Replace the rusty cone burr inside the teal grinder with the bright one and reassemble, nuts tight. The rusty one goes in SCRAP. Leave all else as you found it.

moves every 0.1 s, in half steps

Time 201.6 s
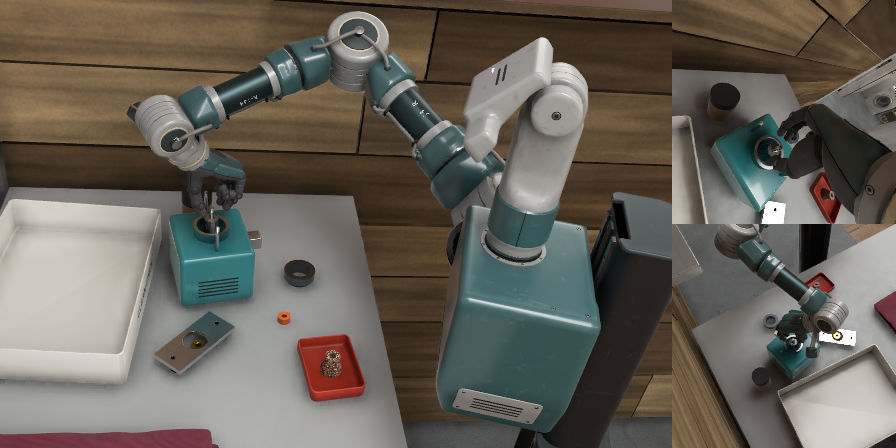C537 R466696521499600500570501571031t515524624i524570625m506570626r490540566l479539560e521626533

R501528499
R503526497
R503522497t500506500i500495500m500494500
R503514497i500490500
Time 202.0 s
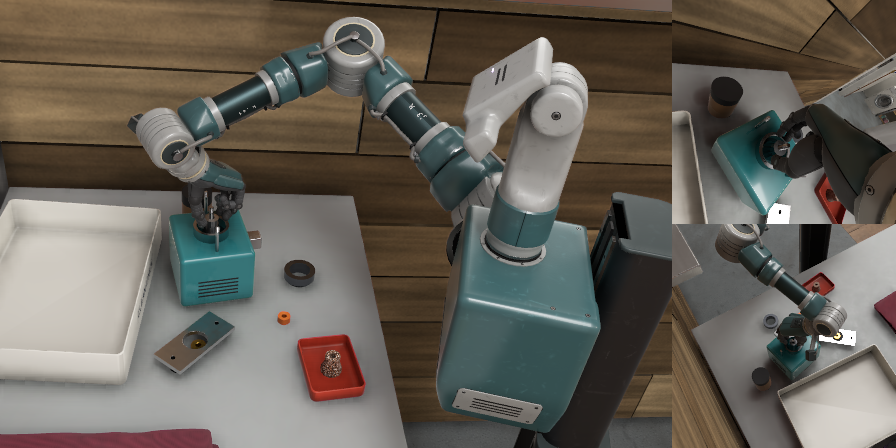C537 R466701521499600500570501571027t515525625i524567625m506567626r490540566l479539560e520628533

R503508497t500501500i500495500m500494500
Ri500495500m500494500
Rt500506499i500500499m500498499
R501498499t501517496i499495498m499495497r500500498l500501498
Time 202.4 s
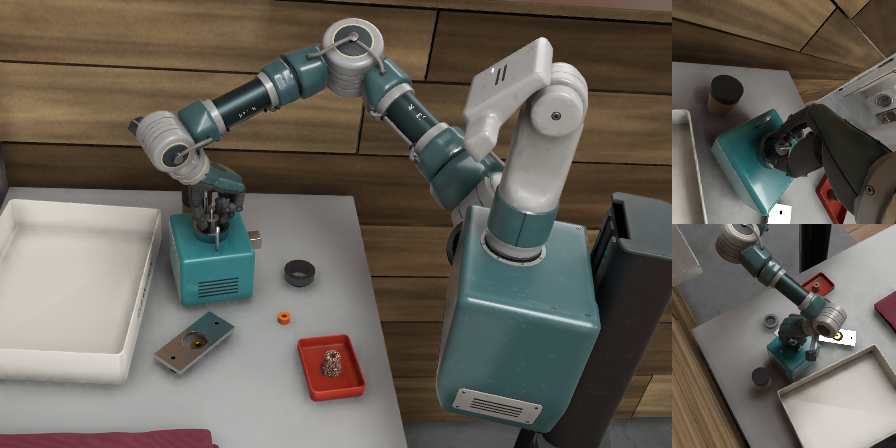C537 R466702521499600500570501571020t515526625i524562625m506561625r490540566l479539560e520629533

Rt503527491i498491496m499491495r500500497l501500497
Rt503530489i498489496m499490495l501500497
Ri498487496m500489495r500500497l501501497
Rr500500497l501500497
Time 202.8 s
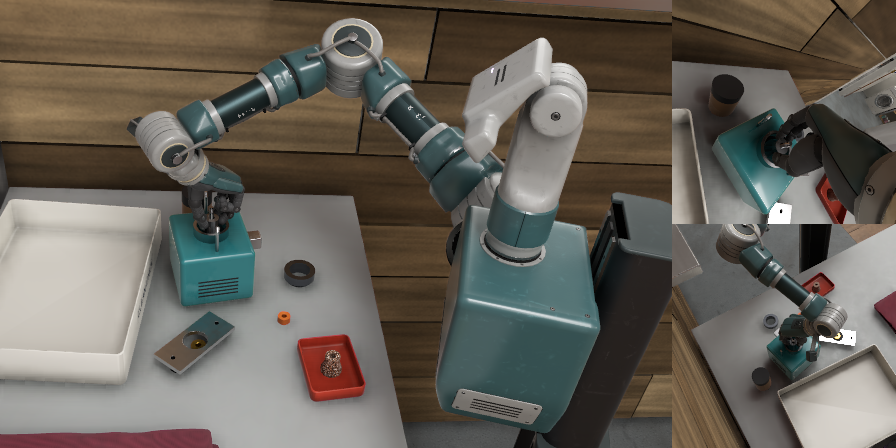C537 R466702520499600500570501571017t514529624i523561625m506560624r490540562l479540556e520629533

Rr500500497l500500498
Rr500500497l500500498
R503502500
R503506500r500501497l500501498
R503510500
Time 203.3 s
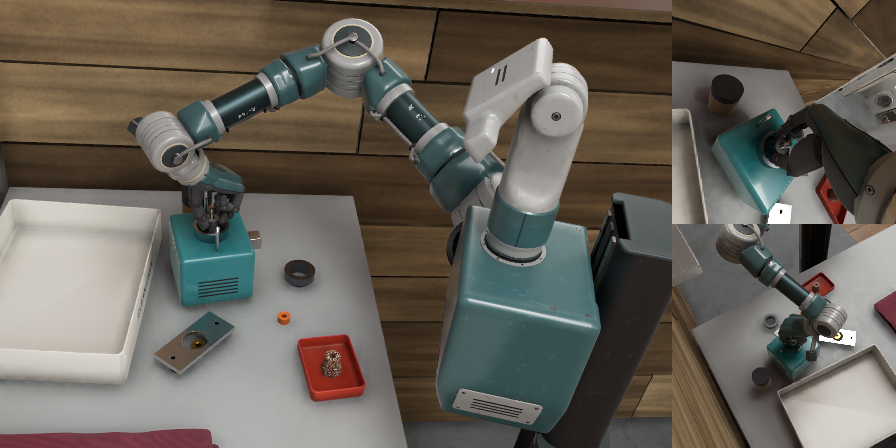C537 R466702520499600500570501571017t514529624i523561625m506560624r491540559l479540553e520629533

R503512500
R503514500m500491496r499501499l500501499
hold
hold
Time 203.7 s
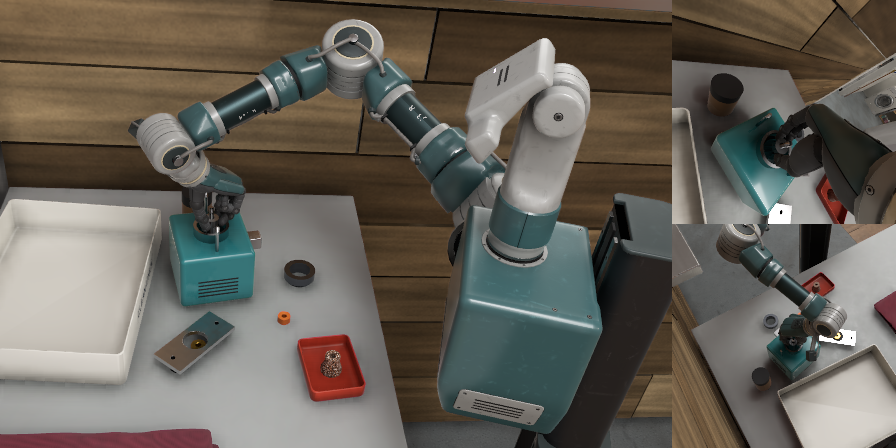C537 R466703520499600500570500571015t512529624i523560625m506559623r490541557l478541552e519630533

Rt507528490m499492498r500501499l500501499
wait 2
R501506501t508528489r500501500
R501502501
R501496501
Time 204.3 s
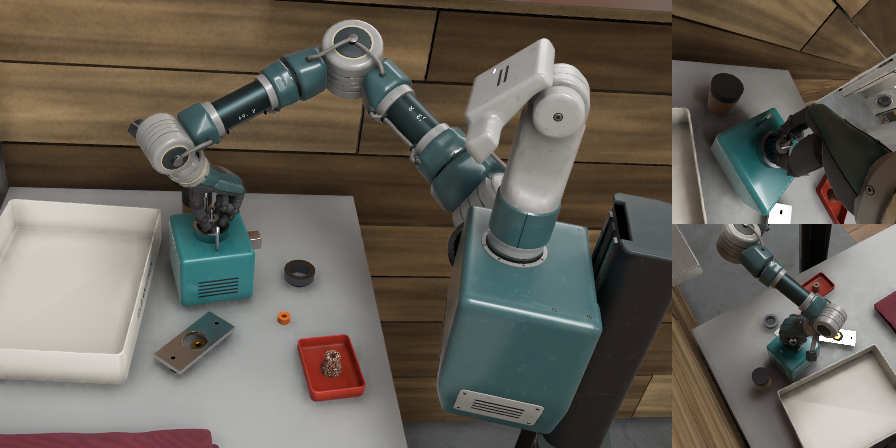C537 R466703520500600500570500571015t511530624i523561625m505559624r490543556l478542551e519630533

R501490501
R501488501t509527490i498487495
R501488501
R501490501
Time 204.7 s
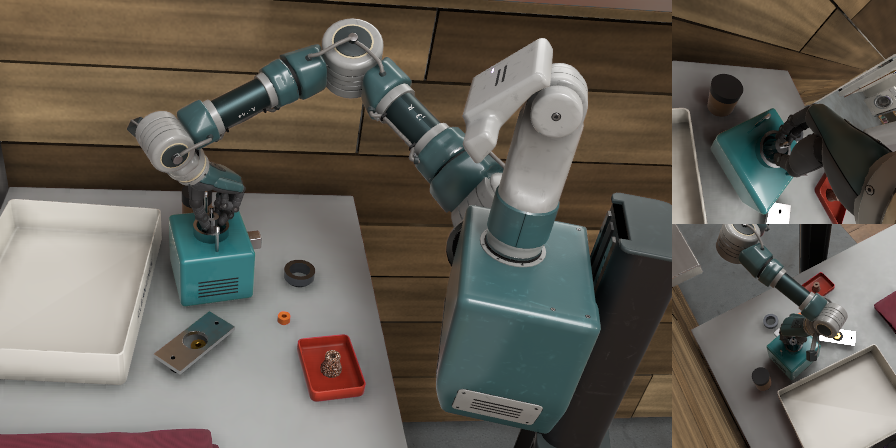C537 R466702520500600500570500571015t512530624i524561625m505558624r490543556l478542551e520629533

hold
hold
R500498503
R500504503t509528489i498486494
R500510503
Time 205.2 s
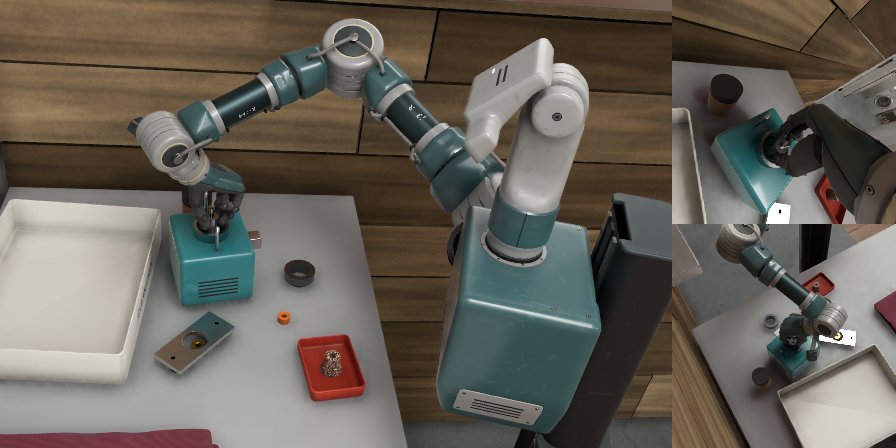C537 R466702520500600500570501571015t513530624i524561625m505558624r490543556l478542551e520629533

R500516503
R500514503
hold
hold
R500504503t505515496i498493498m500497499
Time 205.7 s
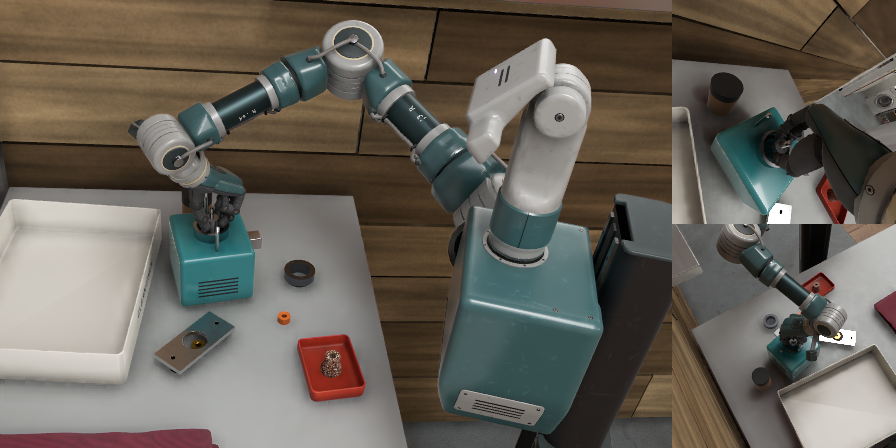C537 R466703520500600500570501571015t513529624i524560624m505558623r490543556l478542551e519630533

R500500503t499500500i500499500m500499500
R500498503t500499500i500501500m500501500
Rt501499500i500502500m500502500
Rt502499500i500503500m500503500
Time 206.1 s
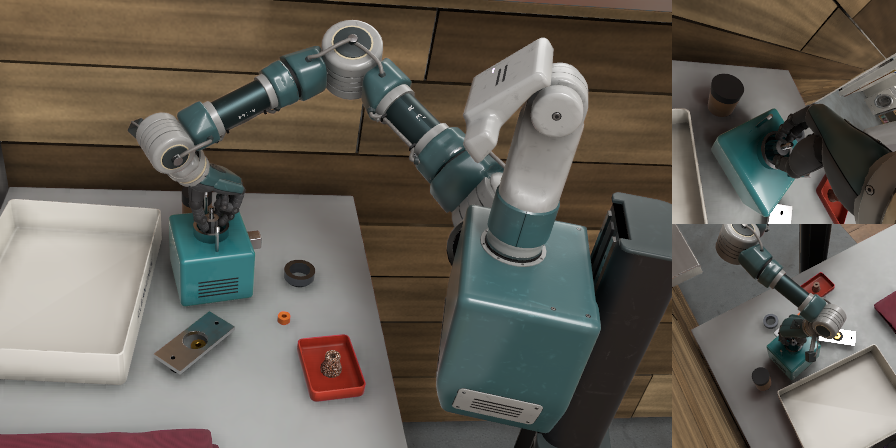C537 R466703521500600500570501571020t512526624i524562624m505560624r490543556l478542551e520630533

Rt502499500i500503500m500503500
Rt502494500i500511501m500511501r500499502l500498503
Rt502493500i500514501m501511501r500498506
Rt502494500i500515501m501511502r500499505l501498506
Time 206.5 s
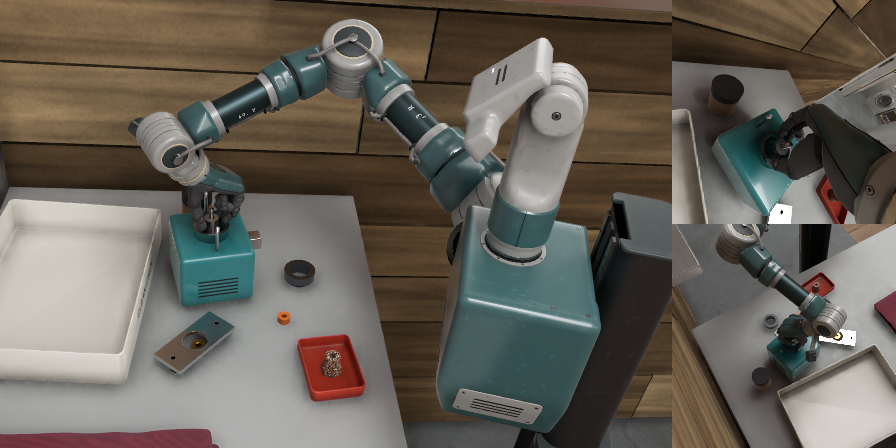C537 R466702521499600500570501571028t514523624i523566624m505567624r490542559l478540553e520630533

Ri500515501m501509502r500499503l500500504
Rt501494500i500515501r500500502l500500502
Rt501494500i501514501m501508501r500500502l500500502
R503502500i501512501m501507501r500500502
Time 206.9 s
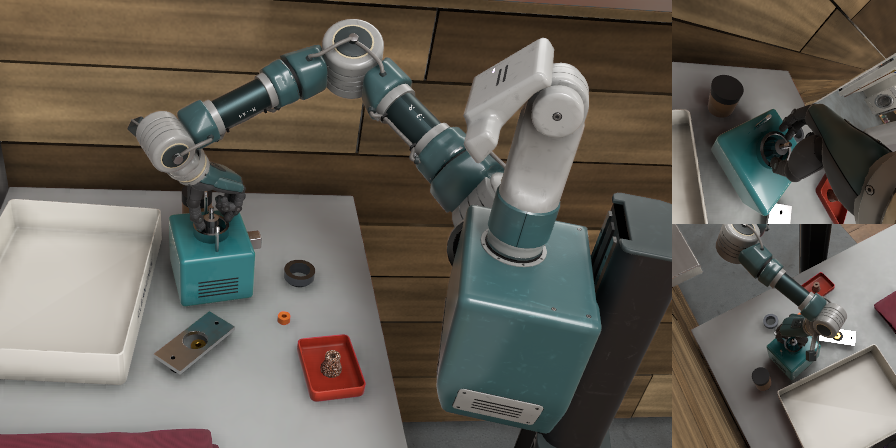C537 R466702521499600500570500571043t515520624i524582625m506573624r490541563l478540557e520629533

R501498499t501498500i500502500m501504501r500499504l501499503
R500484497t501503501i500491501m500497501r500499503
R500464497i500488501
R502446496500500500500t500504500i500489500
